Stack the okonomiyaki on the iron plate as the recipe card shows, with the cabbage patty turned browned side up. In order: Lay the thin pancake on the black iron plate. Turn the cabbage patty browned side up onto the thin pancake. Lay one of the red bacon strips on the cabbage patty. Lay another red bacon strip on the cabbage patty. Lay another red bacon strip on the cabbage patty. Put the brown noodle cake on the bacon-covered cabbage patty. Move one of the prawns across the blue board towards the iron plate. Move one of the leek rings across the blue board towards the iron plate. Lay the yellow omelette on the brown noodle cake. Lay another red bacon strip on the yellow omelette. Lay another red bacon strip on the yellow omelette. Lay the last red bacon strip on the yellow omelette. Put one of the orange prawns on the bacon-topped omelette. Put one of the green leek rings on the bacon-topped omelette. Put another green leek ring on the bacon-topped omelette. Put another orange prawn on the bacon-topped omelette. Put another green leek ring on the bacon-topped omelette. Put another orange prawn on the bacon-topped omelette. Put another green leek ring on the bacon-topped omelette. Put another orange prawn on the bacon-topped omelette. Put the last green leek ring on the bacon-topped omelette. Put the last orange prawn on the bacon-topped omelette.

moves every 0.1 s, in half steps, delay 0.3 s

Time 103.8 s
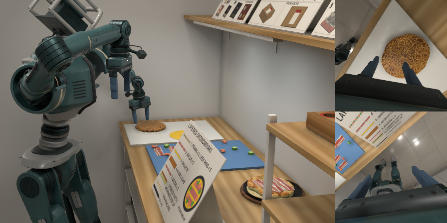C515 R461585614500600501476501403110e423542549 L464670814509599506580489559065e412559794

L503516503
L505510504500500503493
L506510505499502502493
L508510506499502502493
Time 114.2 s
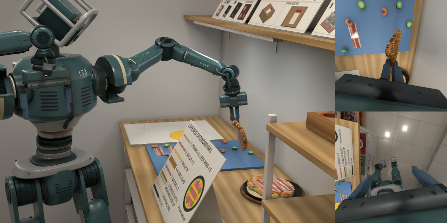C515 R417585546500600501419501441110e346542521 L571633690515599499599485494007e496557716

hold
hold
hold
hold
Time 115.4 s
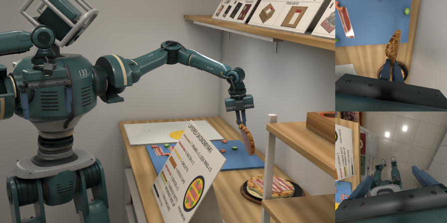C515 R417585547500600501419501441110e346542521 L578634674518598499598482494007e504562710

L530502426500500494500
L530500426498500494500
L530500428498500494500
L530502428500500494500
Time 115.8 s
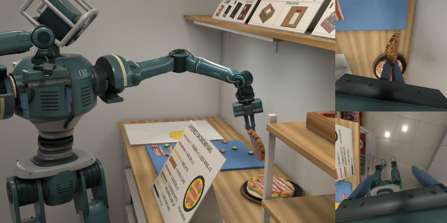C515 R417585547500600501419501441110e346542521 L585634658522598499597478494007e513572703

L530502426500500494500
L530500426500500494500
L530500426500500494500
L528504428500500494500e522528432
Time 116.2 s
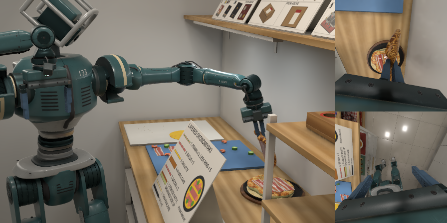C515 R417585547500600501419501441110e346542521 L591634641525597498597475494007e520583691

L524514436500500492500e516518444
L520526448500500488500
L510538472498502484500
L498544492498500482500
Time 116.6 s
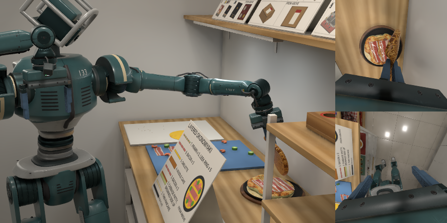C515 R417585546500600501419501441110e346542521 L597636626529596499595471494007e525590676

L486544502498500482500
L476542502498502484500
L472540502500500488500
L470540502500500492500
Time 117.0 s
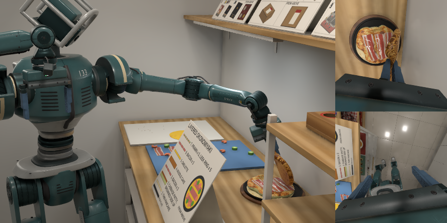C515 R417585547500600501419501441110e346542521 L597645622541591497591459494007e524593679

L472544502
L476544504500500502500
L480542502500500506500
L484538500500500510500
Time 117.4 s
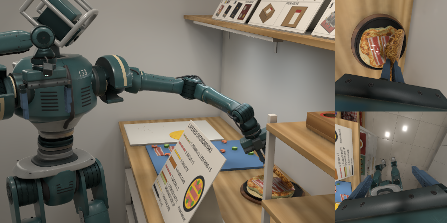C515 R417585547500600501419501441110e346542521 L591654622547588497588453494007e522593684

L488532500500500512500
L490528502500500512500
L492528502500500512500
L494526500502500510500
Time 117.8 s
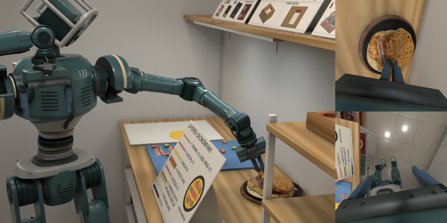C515 R417585547500600501419501441110e346542521 L587663623541591497591459494007e522595683

L496516500502500506500
L498504500
hold
hold
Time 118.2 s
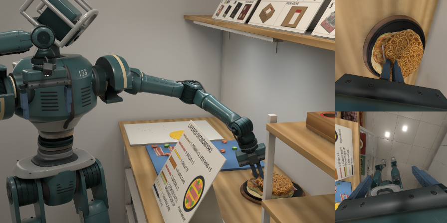C515 R417585547500600501419501441110e346542521 L586668623535594498594465494007e522597681

hold
hold
hold
L502500502
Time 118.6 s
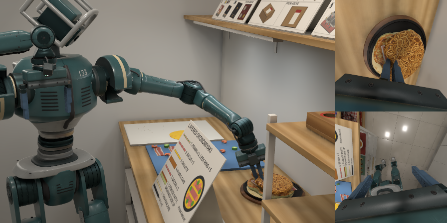C515 R417585547500600501419501441110e346542521 L586668623535594498594465494007e522597681

hold
hold
hold
hold
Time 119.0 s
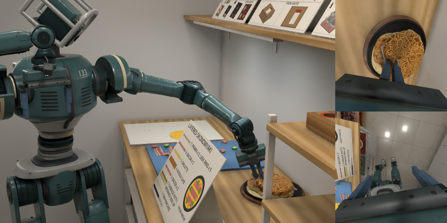C515 R417585547500600501419501441110e346542521 L586668623535594498594465494007e522597681

hold
hold
hold
hold
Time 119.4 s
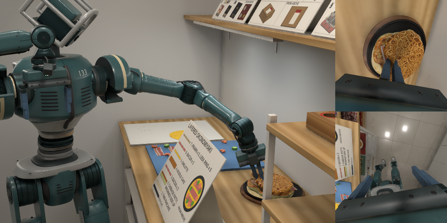C515 R417585547500600501419501441110e346542521 L586668623535594498594465494007e522597681

hold
hold
hold
hold
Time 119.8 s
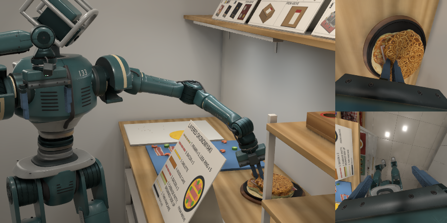C515 R417585547500600501419501441110e346542521 L586668623535594498594465494007e522597681

hold
hold
hold
hold
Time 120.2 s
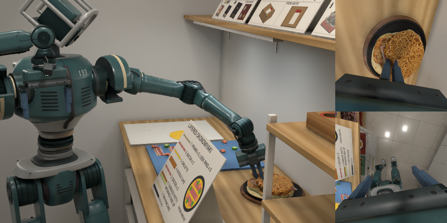C515 R417585547500600501419501441110e346542521 L586668623535594498594465494007e522597681

hold
hold
hold
hold
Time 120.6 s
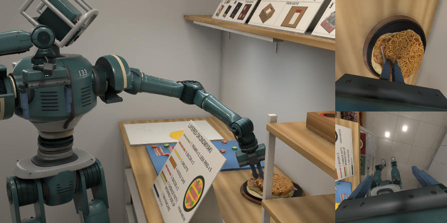C515 R417585547500600501419501441110e346542521 L586668623535594498594465494007e522597681

hold
hold
hold
hold
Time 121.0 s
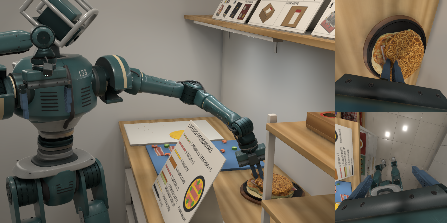C515 R417585547500600501419501441110e346542521 L586668623535594498594465494007e522597681

hold
hold
L494500500500500500511
L490498500500500500523
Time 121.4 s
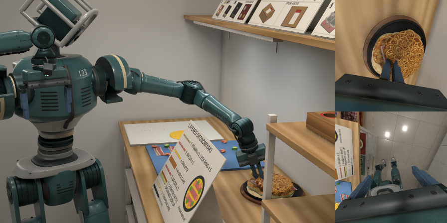C515 R417585547500600501419501441110e346542521 L586668623535594498594465494007e522597681

L488498502
L488496502500500500519
L488496500
L488496500500500502507
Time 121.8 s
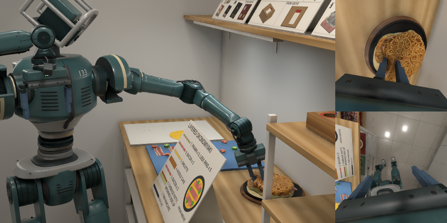C515 R417585547500600501419501441110e346542521 L584667623535594498594465494030e522596683

L490498502
L494496500500500500500
L498482500
L500466502
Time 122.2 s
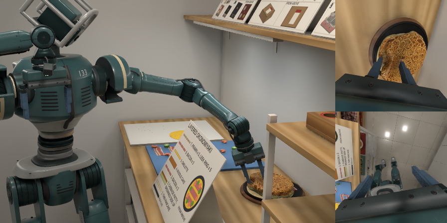C515 R417585547500600501419501441110e346542521 L582667623534594498594466494046e522595684

L498456508500500502500
L494456518500500506500
L488466538500500512500
L484478554500500518500
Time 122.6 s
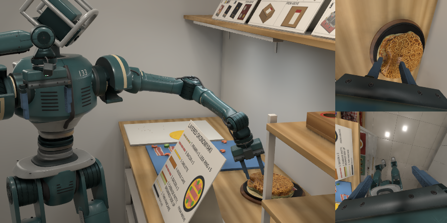C515 R417585547500600501419501441110e346542521 L581660624534594498594466494046e522592686

L484488552500500518500
L488492540502500514500
L494496522
L498500508
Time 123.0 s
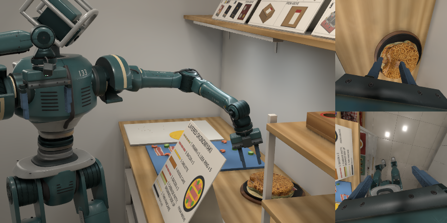C515 R417585547500600501419501441110e346542521 L578655634523597498597477494046e520585692

hold
hold
hold
hold
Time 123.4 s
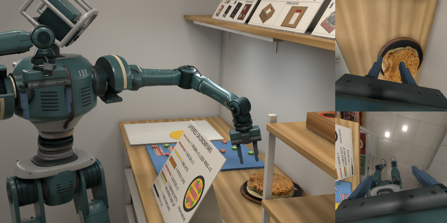C515 R417585547500600501419501441110e346542521 L577654637520598499598480494046e519584694

hold
hold
hold
L498498506500502500500
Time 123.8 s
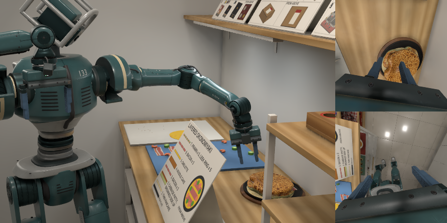C515 R417585547500600501419501441110e346542521 L577654637520598499598480494046e519584694

L494494518504508498500
L490490532510514496500
L484488548512518496500
L474490564514520498500e476454540
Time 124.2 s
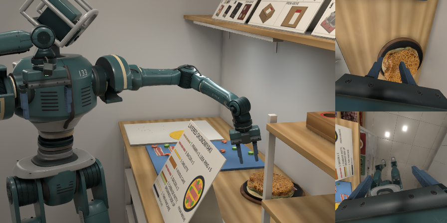C515 R417585547500600501419501441110e346542521 L577654639521598500597479491046e518582695

L462494580516522500500e466456546
L448498590516524502500e454452552
L430506598514522508500e444454556
L412514598512520512500e434464560
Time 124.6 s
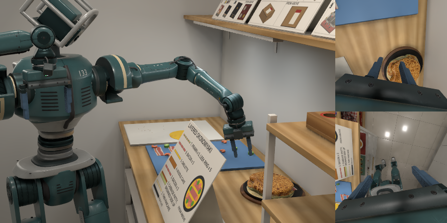C515 R417585547500600501419501441110e346542521 L571652652524597507594479474046e513573703

L396520590506518514500e426468558
L384526579502514518500e422474554
L380528563496512520500e422486548
L384528543492510520500e426494542
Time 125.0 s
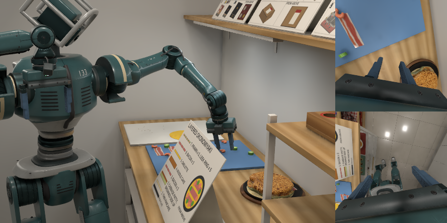C515 R417585547500600501419501441110e346542521 L552655674518598511590488458046e498564716

L392526525490506518500e436500532
L408520510490504514500e446500524
L430514502490504510500e458504516
L456510498492502508500e474504510
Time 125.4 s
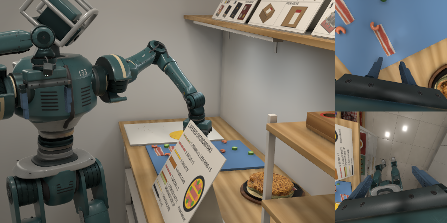C515 R417585547500600501419501441110e346542521 L527661684505600505587498451046e482562725

L480504498e488504504
hold
hold
hold
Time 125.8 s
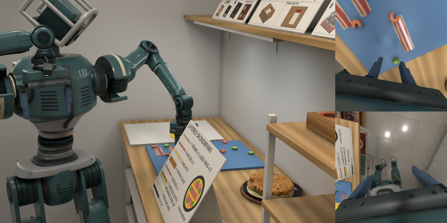C515 R417585547500600501419501441110e346542521 L516663683500600500586500450046e475563728

hold
hold
hold
hold
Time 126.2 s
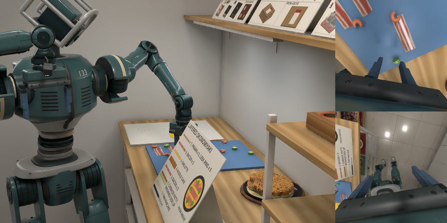C515 R417585547500600501419501441110e346542521 L516663684500600500586500450046e475563728

hold
hold
hold
hold
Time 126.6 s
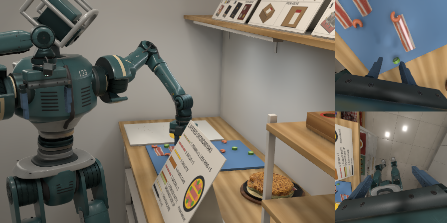C515 R417585547500600501419501441110e346542521 L516663684500600500586500450046e475563728

hold
hold
hold
B498501506
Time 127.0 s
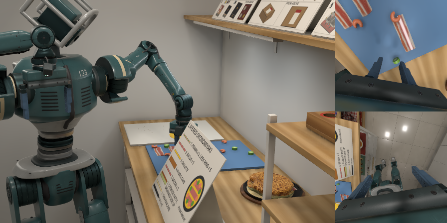C515 R417585547500600501419501441110e346542521 L516663684500600500586500450046e475563728

B495503519
B492505535
B489507549
B486509559
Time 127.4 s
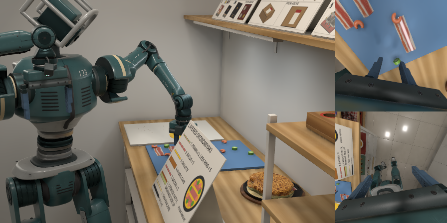C515 R419585548500600501421501439110e349542521 L514663687500600500588500452046e473563731

B485510565
B484509567
B485509563
B487508555
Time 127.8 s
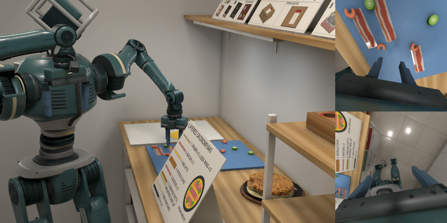C515 R433585560500600501432501426110e368542521 L503663714500600500595500468046e454563749

B490506543
B494504529
B498502512
hold
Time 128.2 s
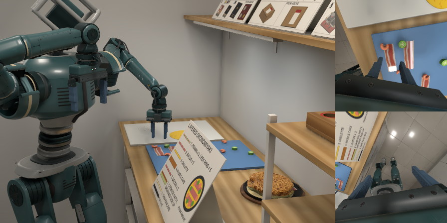C515 R444585574500600501446500416110e387542524 L486663737500600500599500484046e432563764

hold
hold
hold
hold
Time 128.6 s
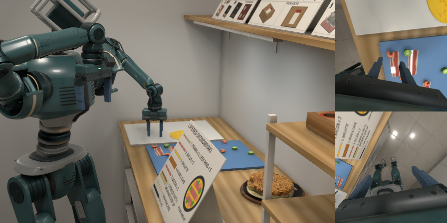C515 R445585575500600501448501415110e389542525 L484663740500600500599500486046e430563765

hold
hold
hold
hold
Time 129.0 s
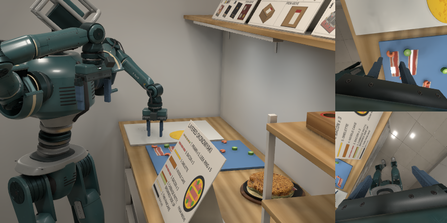C515 R445585575500600501448501415110e389542525 L484663740500600500599500486046e430563765

hold
hold
hold
hold
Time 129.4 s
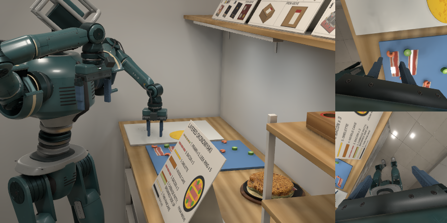C515 R445585575500600501448501415110e389542525 L484663740500600500599500486046e430563765

hold
hold
hold
hold
